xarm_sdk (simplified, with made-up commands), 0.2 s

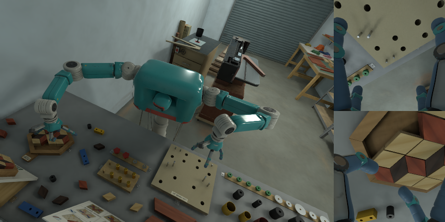R 483 -487 85, 1 -1 -100, -93 -37 0, 40, tips 0 -27 112, 97 0 108, 0 27 111, -96 0 108. L 388 308 238, 0 0 -100, 0 -100 0, 126, tips 0 73 123, 73 0 123, 0 -73 123, -73 0 123. Base. Camera 923 103 893, -75 -6 -66, -25 95 19
right.set_servo_cartesian([483.1, -486.9, 84.6, -179.8, -0.5, -68.1])
right.set_gripper_position(272)
right.move_thumb(0.0, -27.1, 111.7)
right.move_index(96.7, 0.0, 107.8)
right.move_middle(0.0, 26.7, 111.3)
right.move_ring(-96.4, 0.0, 108.4)
left.set_servo_cartesian([388.4, 308.1, 238.1, -179.7, -0.2, 0.1])
left.set_gripper_position(850)
left.move_thumb(0.0, 72.7, 123.1)
left.move_index(72.8, 0.0, 123.1)
left.move_middle(0.0, -72.8, 123.1)
left.move_ring(-72.8, 0.0, 123.1)
base.move(0.0, 0.0, 0.0)

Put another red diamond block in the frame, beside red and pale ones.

right.set_servo_cartesian([478.9, -478.8, 85.0, -180.0, -0.2, -68.2])
right.move_thumb(0.0, -27.5, 111.7)
right.move_index(96.4, 0.0, 108.1)
right.move_middle(0.0, 26.9, 111.3)
right.move_ring(-96.4, 0.0, 108.8)
left.set_servo_cartesian([388.8, 307.8, 237.9, -179.7, -0.2, 0.1])
